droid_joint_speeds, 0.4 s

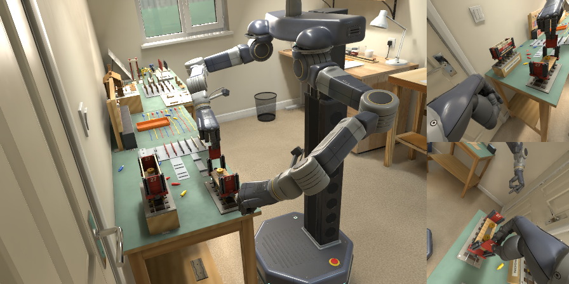R joints 15 78 -88 88 89 -54 -20, 424 106 176, 2 2 -100, 3 100 2, 0, tips 14 38 124, 23 53 126, 7 53 125, -10 43 56, -22 42 51. L joints 89 76 -96 60 135 -72 -68, 432 469 145, 2 -39 -92, -84 49 -23, 0, tips 21 -44 81, 17 -48 125, 6 -44 74, -10 -40 66, -22 -39 60. Torso joints 616. Base. Camera 692 1175 719, -22 -87 -43, -95 29 -11

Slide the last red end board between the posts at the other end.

[0.01, -0.19, -0.15, -0.10, -0.07, 0.17, -0.14, 1.00, 0.000, 0.000, 0.000, 0.000, 0.000, 0.000, 0.000, 0.000, 0.000, 0.000, 0.000, 0.000, 0.000, 0.000, 0.000, 0.00, 0.00, 0.00, 0.00, 0.00, 0.00, 0.00, 1.00, 0.000, 0.000, 0.000, 0.000, 0.000, 0.000, 0.000, 0.000, 0.000, 0.000, 0.000, 0.000, 0.000, 0.000, 0.000, 0.001, 0.000, 0.000, 0.000]
